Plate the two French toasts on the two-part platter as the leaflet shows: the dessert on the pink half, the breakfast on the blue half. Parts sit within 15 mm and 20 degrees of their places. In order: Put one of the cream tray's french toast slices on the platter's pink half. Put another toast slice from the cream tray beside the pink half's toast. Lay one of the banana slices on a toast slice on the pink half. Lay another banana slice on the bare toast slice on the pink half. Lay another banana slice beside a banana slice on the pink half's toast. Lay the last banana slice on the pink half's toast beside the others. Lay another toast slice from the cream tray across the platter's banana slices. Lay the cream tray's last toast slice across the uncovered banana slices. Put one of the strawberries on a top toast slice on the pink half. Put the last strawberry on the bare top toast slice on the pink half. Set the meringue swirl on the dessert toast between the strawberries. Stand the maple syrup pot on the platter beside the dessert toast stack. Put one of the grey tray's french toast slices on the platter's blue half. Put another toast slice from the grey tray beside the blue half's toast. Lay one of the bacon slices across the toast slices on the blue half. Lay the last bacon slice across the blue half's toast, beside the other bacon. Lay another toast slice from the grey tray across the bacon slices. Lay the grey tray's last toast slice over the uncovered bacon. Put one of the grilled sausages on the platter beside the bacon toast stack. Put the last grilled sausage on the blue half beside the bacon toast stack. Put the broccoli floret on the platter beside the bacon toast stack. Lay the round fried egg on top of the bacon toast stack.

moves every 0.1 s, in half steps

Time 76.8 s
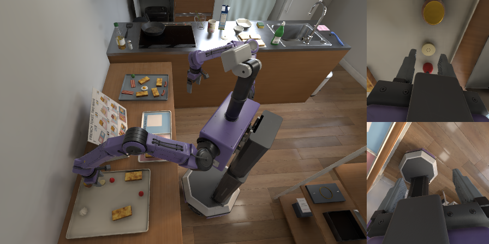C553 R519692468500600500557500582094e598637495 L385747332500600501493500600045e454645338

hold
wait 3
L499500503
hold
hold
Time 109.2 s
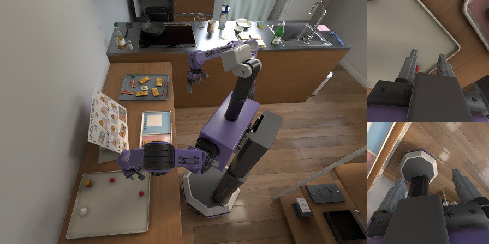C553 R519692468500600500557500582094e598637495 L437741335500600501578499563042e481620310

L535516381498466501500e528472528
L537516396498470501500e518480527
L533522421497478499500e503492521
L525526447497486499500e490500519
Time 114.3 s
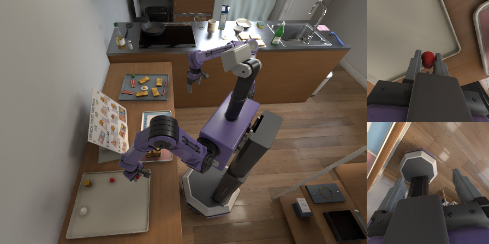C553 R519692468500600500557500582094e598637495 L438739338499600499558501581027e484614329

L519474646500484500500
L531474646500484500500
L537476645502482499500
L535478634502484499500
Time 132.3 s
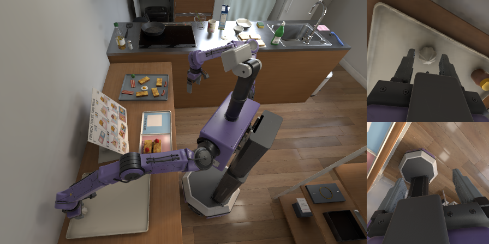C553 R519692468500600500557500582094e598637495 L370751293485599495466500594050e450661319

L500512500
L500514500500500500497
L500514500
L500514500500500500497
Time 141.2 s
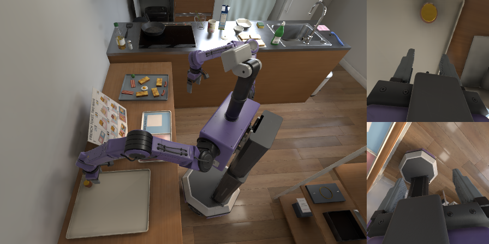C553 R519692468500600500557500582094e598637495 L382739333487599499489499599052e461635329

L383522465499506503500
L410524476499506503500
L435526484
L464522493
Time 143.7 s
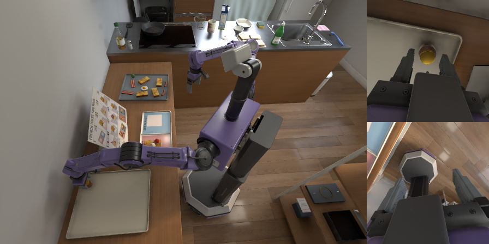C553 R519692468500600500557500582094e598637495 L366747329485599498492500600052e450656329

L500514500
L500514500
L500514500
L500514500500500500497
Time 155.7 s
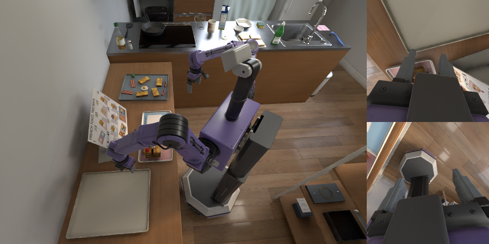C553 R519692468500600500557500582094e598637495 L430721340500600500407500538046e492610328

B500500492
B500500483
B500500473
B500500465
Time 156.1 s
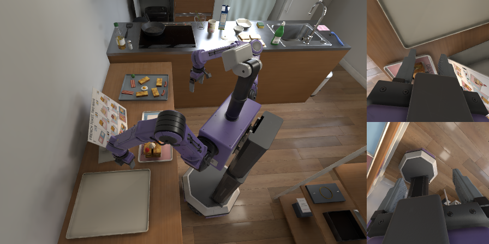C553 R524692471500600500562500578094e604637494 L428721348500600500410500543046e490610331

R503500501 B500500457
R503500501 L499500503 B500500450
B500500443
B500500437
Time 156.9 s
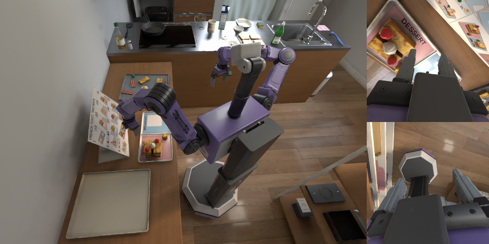C553 R564692481500600500587500550094e644637473 L428721403500600500433500574046e479610363

R503500501 B500500419
B500500418
B500500418
B500500418
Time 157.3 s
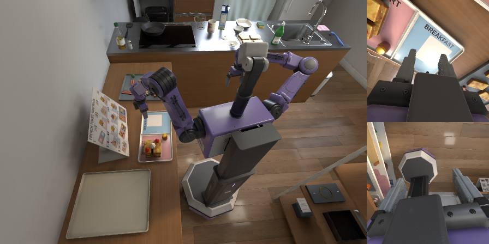C553 R590692479500600500596500527094e666637452 L439721437500600500453500588046e479610385

B500500420
B500500423
B500500427
B499500432
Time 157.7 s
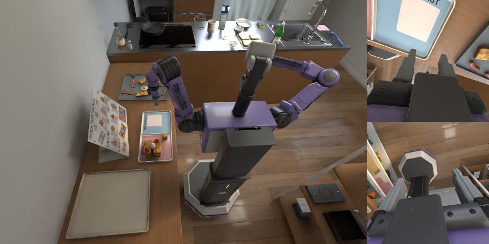C553 R613692471500600500600500504094e681637427 L457721464500600500474500597046e484610406

B499500438
L499500498 B500500444
R497500499 B500500451
B500500459
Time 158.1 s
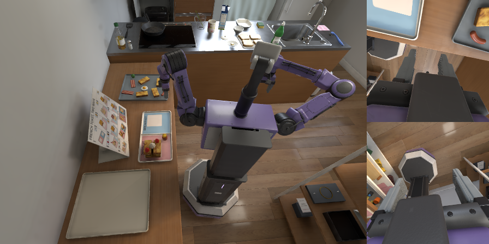C553 R628692463500600500599500488094e689637407 L473721481500600500490500599046e491610420

B500500467
L499500498 B500500475
R498498501 B500500484
L496500498 B500500493
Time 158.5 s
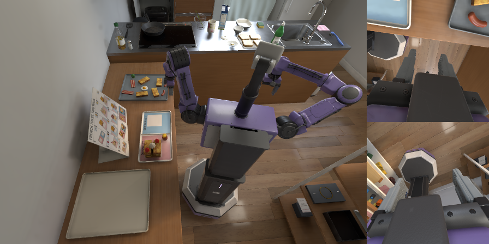C553 R634692459500600500598500482094e691637398 L480721487500600500497500600046e495610426

hold
R498500501
hold
hold
hold
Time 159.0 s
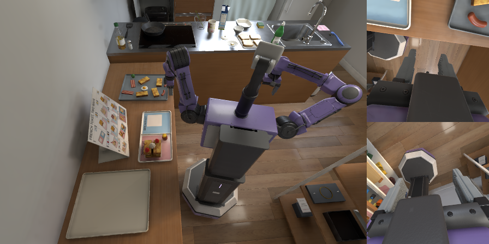C553 R634692459500600500598500482094e691637397 L480721487500600500497500600046e495610426

B501500500
B506500500
B514500501
B523500502
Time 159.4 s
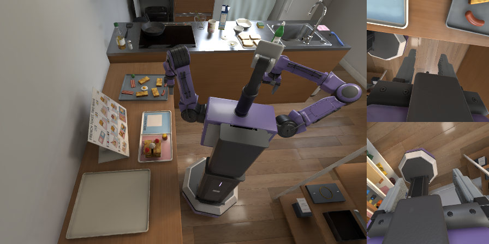C553 R634691462500600500598500482094e691637400 L480721490500600501496499600046e495610429

B531500502
B539500502
B546500503
B552500504
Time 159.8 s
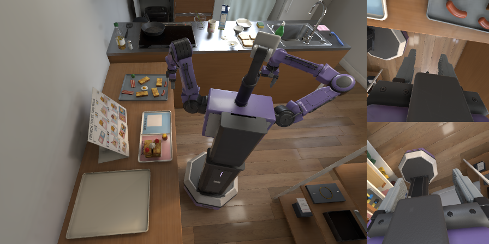C553 R637692480500600500598500482094e694637417 L483721508500600500496500600046e498610444

B557500504
B562500504
B566500504
B569501505
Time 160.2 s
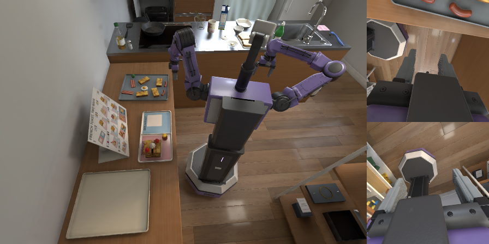C553 R641692508500600500599500483094e698637444 L486721534500600500495500600046e502610469

B570501505
B571500503
B571500502
B569500504
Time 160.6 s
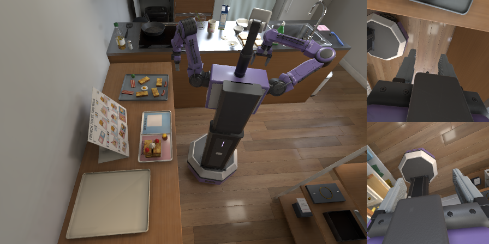C553 R644692540500600500599500485094e703637476 L490721563500600500493500600046e506610499

B567500504
B564500504
B559500504
B553500504
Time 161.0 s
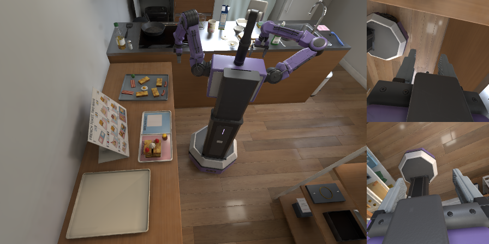C553 R648692567500600500599500486094e707637505 L493721589500600500492500600046e510610525

B547500503
B541500503
B534500502
B526500502
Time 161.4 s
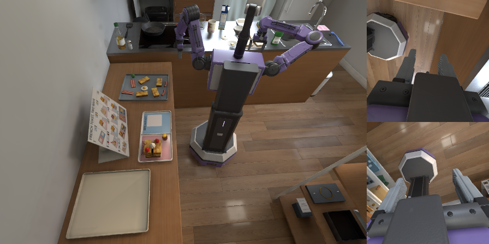C553 R649692584500600500599500486094e709637524 L494721605500600500492500600046e512610543

B517500501
B508500500
B502500504
B500500516
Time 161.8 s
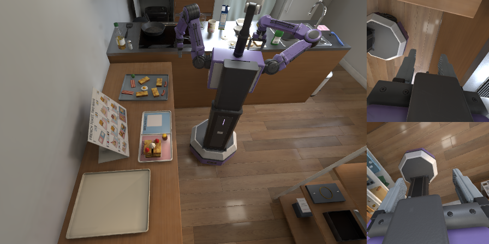C553 R649692588500600500599500488094e710637529 L493721606500600500490500600046e512610547

B500500533
R497500502 L497502499 B500500549
R495500503 L496502500 B500500560
B500500567
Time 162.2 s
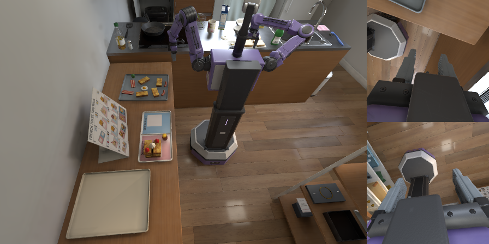C553 R634692596500600500600500503094e705637545 L478721590500600500475500597046e507610536

B500500569
B500500565
B500500557
B500500545
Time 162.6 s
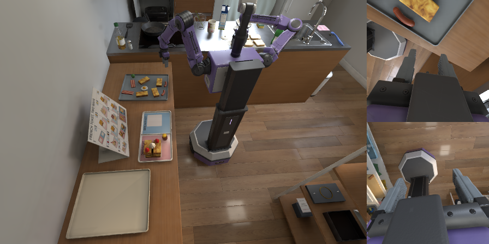C553 R615692602500600500598500521094e693637566 L463721568500600500458500591046e501610519

B500500530
R503500501 B500500514
R504500500 L504498502
hold
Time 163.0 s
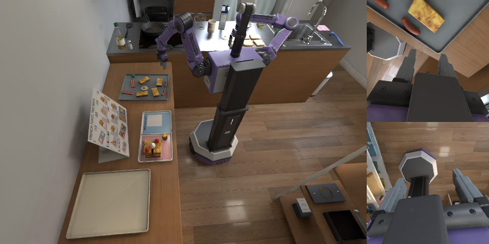C553 R612692603500600500597500525094e689637572 L460721563500600500454500589046e500610514

hold
hold
hold
L480510498500496500515e493506516
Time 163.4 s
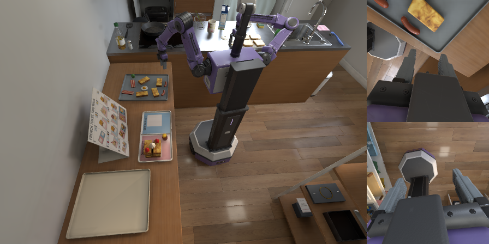C553 R612692603500600500597500525094e690637572 L461721563500600500454500589046e500610514

L458522494500492500500e483514531
L423540491500486500500
L399554489500482500500
L382564487500478500500
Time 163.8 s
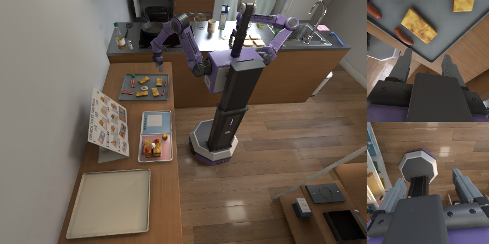C553 R612692603500600500597500525094e690637572 L449727562501600500448500585061e495614519

L375568484500478500500
L373568483501476502500
L374566482499476503500
L383564484499478503500
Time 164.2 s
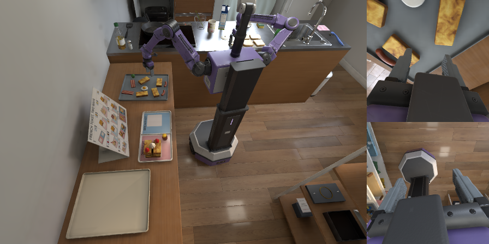C553 R612692603500600500597500525094e690637572 L428738560501600500437501578061e481625525

L396560488501482502500
L421552490501486502500
L445542492501490502500
L470526496
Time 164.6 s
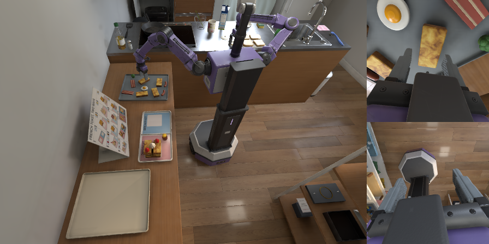C553 R612692603500600500597500525094e690637572 L416747558501600500431501572061e471636527

L486514499
hold
hold
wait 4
L501498497
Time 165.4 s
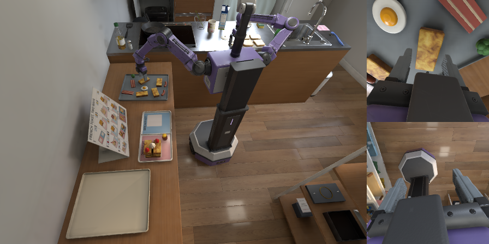C553 R612692603500600500597500525094e690637572 L415748558500600500431500572061e470638527

hold
hold
L500500500
Le496502493
hold
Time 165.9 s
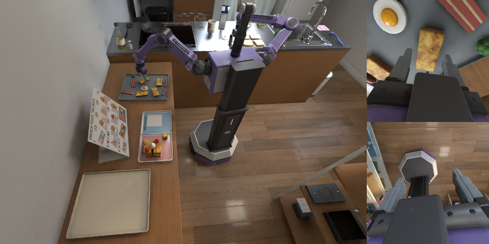C553 R612692603500600500597500525094e690637572 L415748558500600500431500572061e470638527

hold
L501504502
L501508502
L501512502
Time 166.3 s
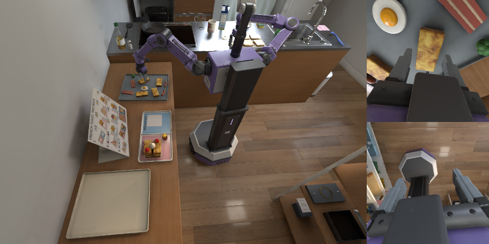C553 R612692603500600500597500525094e690637572 L415748558500600500431500572061e470638526

L499514503
L499514503
L501514502
L500514500
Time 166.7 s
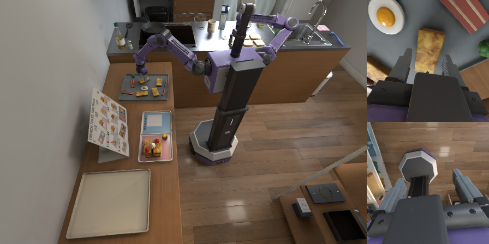C553 R612692603500600500597500525094e690637572 L415750558500600500431500572061e469640527

L500514500500498500497
L500514500
L500514500500498500497
L500514500
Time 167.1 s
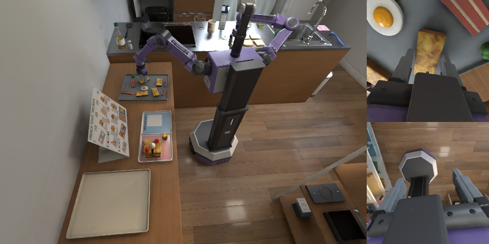C553 R612692603500600500597500525094e690637572 L415753558500600500430500571055e468641528

L502514499500500500497
L502514499
L500514500
L500510500
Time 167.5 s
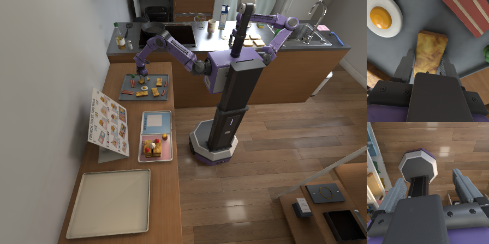C553 R612692603500600500597500525094e690637572 L415755558500600500430500571052e468642528

hold
hold
L500500500500500500497
L500500500500500500496
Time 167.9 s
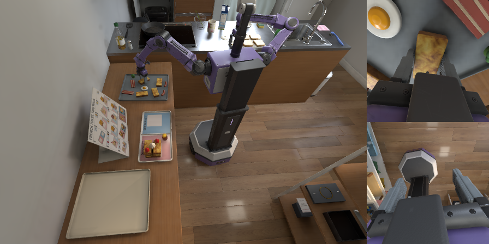C553 R612692603500600500597500525094e690637572 L415756558500600500430500571049e467643528

L500500500500500500497
hold
hold
L500500500500500500497
L500500500500500500496
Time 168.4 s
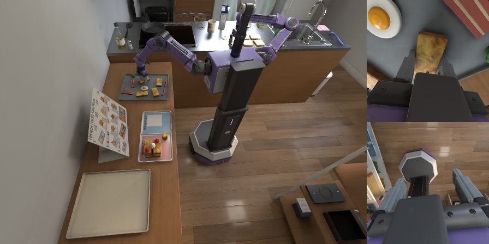C553 R612692603500600500597500525094e690637572 L415756558500600500430500571046e467643528

hold
hold
L500484500
L501464497501500502500
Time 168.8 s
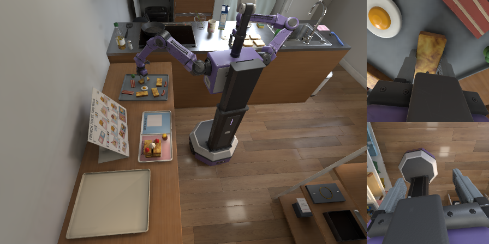C553 R612692603500600500597500525094e690637572 L415755558500600500430500571044e467643528

L504440491501502502500
L508428474501506502497
L518434439500512500496
L529452402500518500508
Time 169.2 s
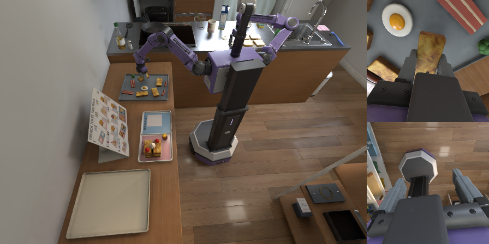C553 R612692603500600500597500525094e690637572 L416744553499600501433499574042e471635524

L537474375499520498500
L542488363499522498508e525450431
L544498360499524498500e527458447
L546500359499526498500e531462462
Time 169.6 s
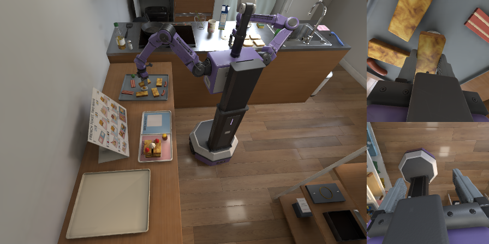C553 R612692603500600500597500525094e690637572 L423742531499600501443499582042e475626513

L545500357499526498500e531468470
L543500358499524498500e528472472
L543500358499524498500e525478474
L543500358498524501500e519482473
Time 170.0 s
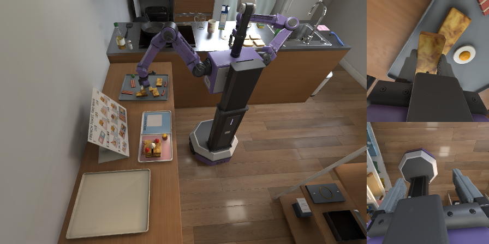C553 R612692603500600500597500525094e690637572 L430742508500600501455499589041e480621507

L543500358498524501500e515486473
L543500358498524501500e509490472
L543500358497524499500e504496475
L543500358499524498500e497502479
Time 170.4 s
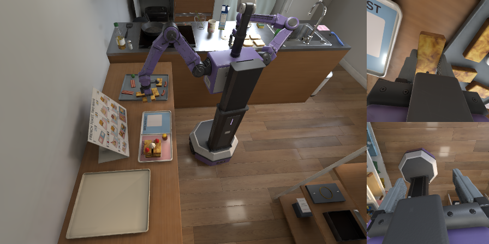C553 R612692603500600500597500525094e690637572 L436742485500600501468499595041e482619502

L543500358499526498500e490508483
L543500358500526500500e484514484
L543500358498526501500e477518483
L541498359498524501500e470524480
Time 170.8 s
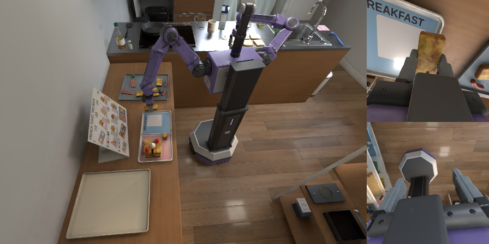C553 R612692603500600500597500525094e690637572 L443742462500600501481499598041e480621498

L538500370498522501500e467530479
L535502383498520501500e466534478
L525512412498516501500e466534480
L517518437497512499500e468532484
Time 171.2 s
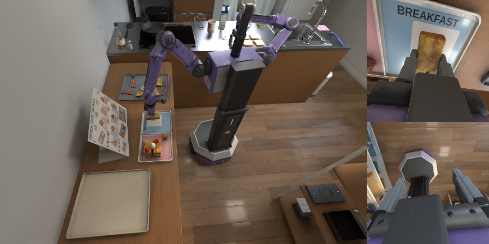C553 R612692603500600500597500525094e690637572 L448743444500600501492499600041e475626494

L510518465e478524490
Le488514495
hold
L502500499
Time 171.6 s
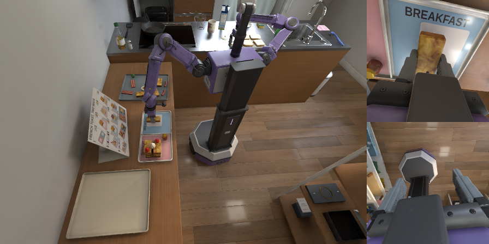C553 R612692603500600500597500525094e690637572 L449745441500600500494500600041e472628493

hold
hold
L500518500e488514500
L502534499e478526501
L502544499e470536504
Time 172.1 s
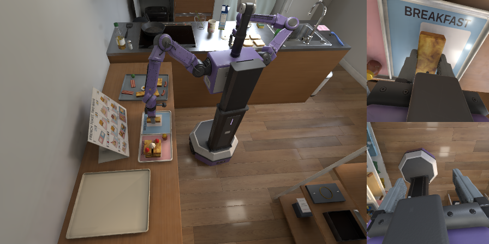C553 R612692603500600500597500525094e690637572 L450747441500600500494500600041e470630493

L500544500e470538504
L500538500e474532503
L500530500e480528505
L500520500e484522504
